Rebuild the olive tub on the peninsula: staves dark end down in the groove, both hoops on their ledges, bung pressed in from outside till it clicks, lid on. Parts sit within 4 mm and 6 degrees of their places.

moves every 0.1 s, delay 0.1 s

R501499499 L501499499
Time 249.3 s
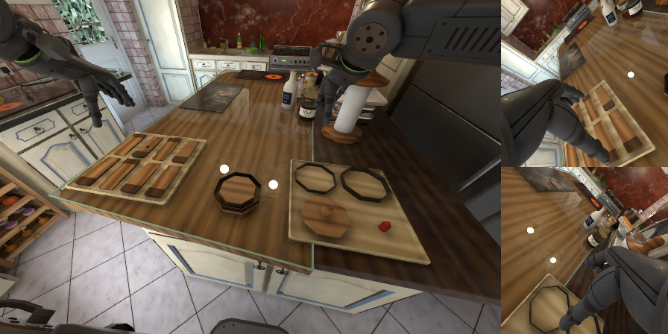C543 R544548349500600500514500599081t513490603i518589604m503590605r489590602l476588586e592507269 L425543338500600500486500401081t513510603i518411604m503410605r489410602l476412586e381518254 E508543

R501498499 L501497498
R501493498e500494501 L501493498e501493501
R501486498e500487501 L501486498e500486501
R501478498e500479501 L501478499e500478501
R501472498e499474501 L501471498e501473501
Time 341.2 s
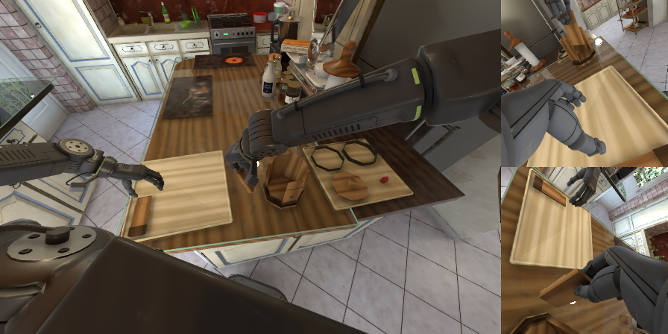C552 R495599322523596514412514545003t512532605i520546606m505548605r492536547l482535543e568517284 L413625318512598485405507469068t513501604i517421605m503420605r489420603l477422591e376538262 E518552

R525511504492490499500 L469535474512509509500
R524510506492489500500 L474533479
R523510507493488502500 L483526486503502503500e498512499
R522510508493487503500 L491516492
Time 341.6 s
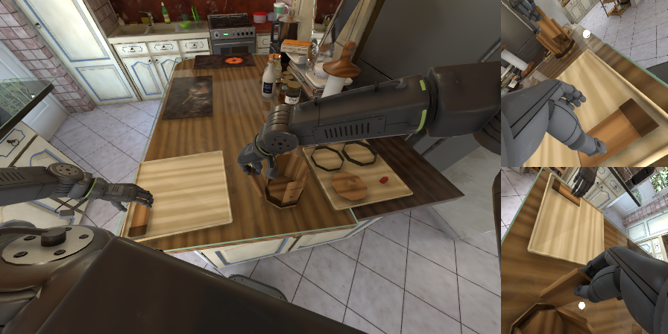C552 R503603323524597508408520534003t512531605i520546606m505548605r492536547l482535543e576525285 L402637310502600499402501480068t513501604i517421605m503420605r489420603l477422591e375539259 E518552

R521510508493486504500
R520511507494485505500
R519511507495484507500
R517511507495483508500
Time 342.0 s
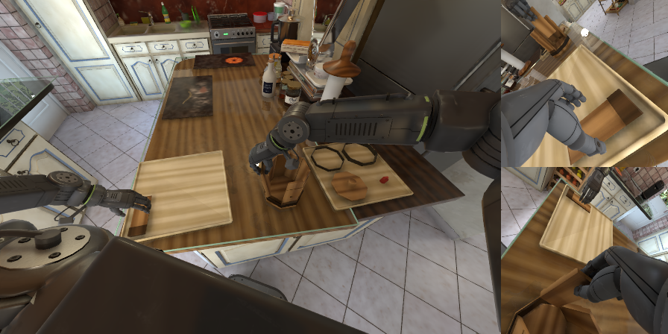C552 R509606326519598503403518517003t512532605i520546606m505548605r492536547l482535543e584536285 L399641308501600500402501480068t513501604i517421605m503420605r489420603l477422591e375541259 E518552

R516510507496482509500
R514510507497480510500
R511510507497481510500
R508508506498484509500e497525502
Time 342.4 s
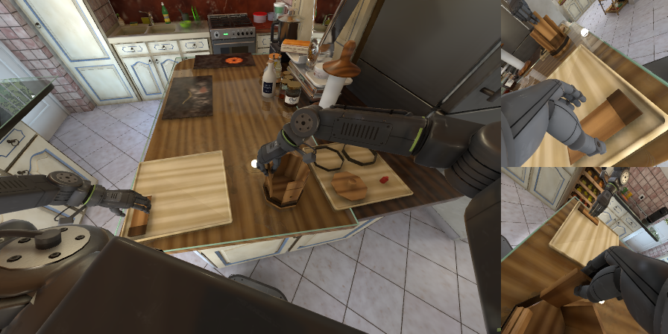C552 R514610329509600501400509496003t512532605i520546606m505548605r492536547l482535543e588548285 L399641308501600500402500480068t513501604i517421605m503420605r489420603l477422591e375541259 E518552

R505506504499488507500e496516502
hold
hold
hold
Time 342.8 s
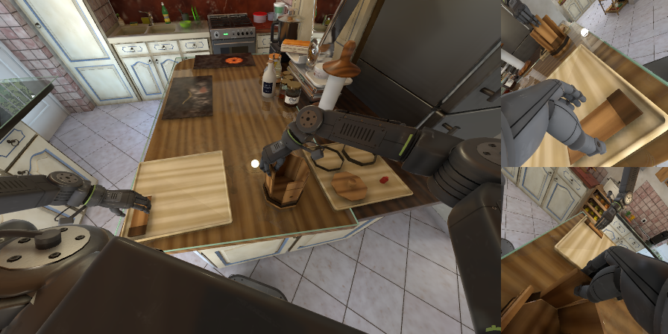C552 R516612331500600499402500481003t512532605i520546606m505548605r492536547l482535543e588555285 L399641308501600500402500480068t513501604i517421605m503420605r489420603l477422591e375541259 E518552

hold
hold
R499502502500504500500 L501510499
R497505505499507500500 L501520499501500501500
R497508504499507500500 L500524499
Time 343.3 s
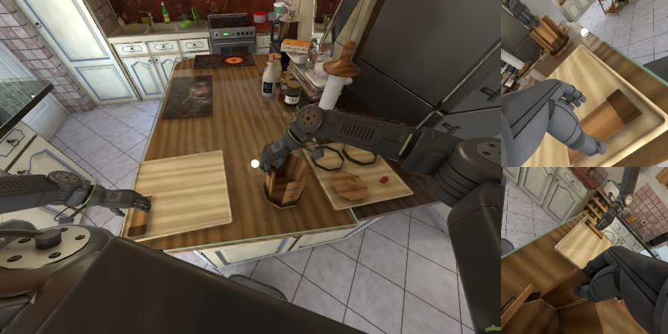C552 R516612331500600500402500481003t512532605i520546606m505548605r492536547l482535543e588555285 L399641308501600500402500480068t513501604i517421605m503420605r489420603l477422591e375541259 E518552

R499511502 L500521499t500496500i500504500m500503500r500502500l500503501
R503514500 L500513499t500494500i500506500m500505500r500504500l500505501
R505515499 L501506499i500506500m500505500l499505501
R505511499 Lt500494500i500506500m500505500r500504500l499503500
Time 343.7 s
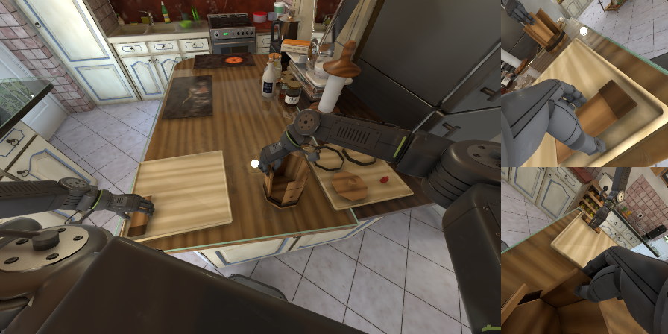C552 R515616332500600498401500487003t512532605i520546606m505548605r492536547l482535543e587557285 L399649308500600500402500480062t513498604i517424605m503423605r489422603l478427592e375545263 E518552

Lt500495500i500506500m500505500r500504500l499500499
Lt500495500i500506500m500505500r500504500l499498498
Lt500500501i501500500m500505500r500504500
Lm500505500r500505500
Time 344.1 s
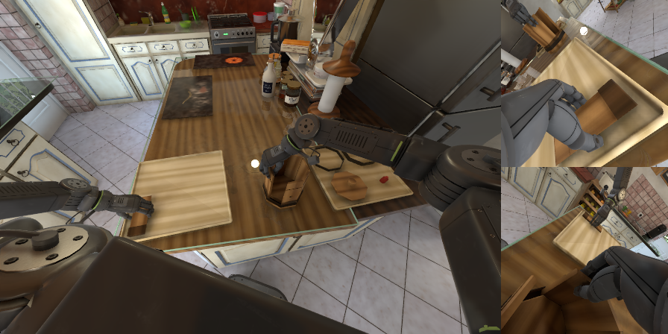C552 R516619333500600499401499487003t512531605i520546606m505548605r492536547l482535543e587559285 L399649308500600500402500480053t513494604i517430605m503427605r489427603l477431593e374546263 E518552

Lm500505500l500503499
Li500501500m500499500r500500499
Lt500494499i500504500m500499500r500500499
Lt500489499i499506500m500501500r501501500
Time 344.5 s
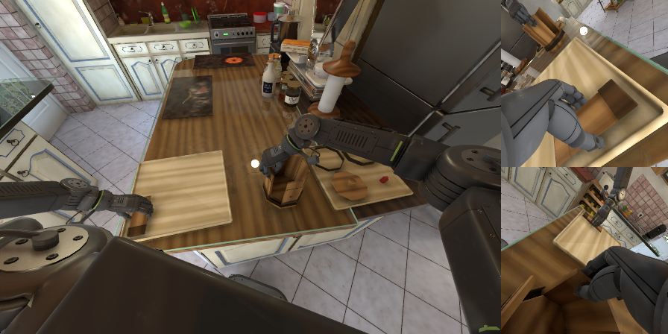C552 R516619333500600499401500487003t512531605i520546606m505548605r492536547l482535543e587559285 L399649308500600500402500480053t513495605i518429605m503430605r489430602l477433591e374545263 E518552

Lt500487499i499506500m500502500
Lt500490500i500507500m500503500
Lt500488499i500509499m500505499r500502500l500502500
hold
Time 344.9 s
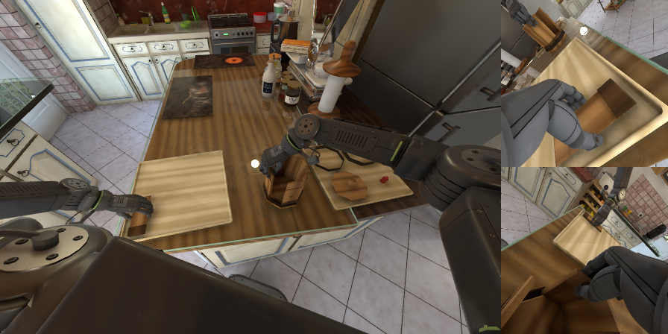C552 R516619333500600499401500487003t512531605i520546606m505548605r492536547l482535543e587559285 L399649308500600500402500480050t513492605i518430605m503430605r490429602l477433591e375545263 E518552

Lm500505500
Rt502507498i499496499m500497499 L501497499
Rt500499500i500499500m500499500 L501491498
Ri500501500m500501500 L506480504
